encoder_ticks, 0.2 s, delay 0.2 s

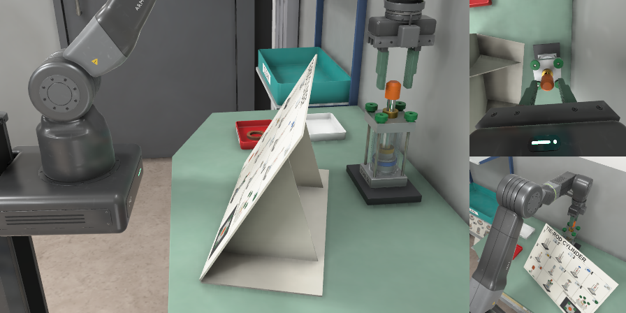R joints -4 47 52 0 81 90, 695 -24 230, 0 0 -100, 100 7 0, 42. Torso joints 502. Base. Camera 373 -956 531, 1 90 -44, 100 -2 -2
2006,2587,2636,2050,2968,3066,42,502,0,0,2048

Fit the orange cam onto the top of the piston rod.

2006,2563,2564,2050,3065,3067,42,502,0,0,2048
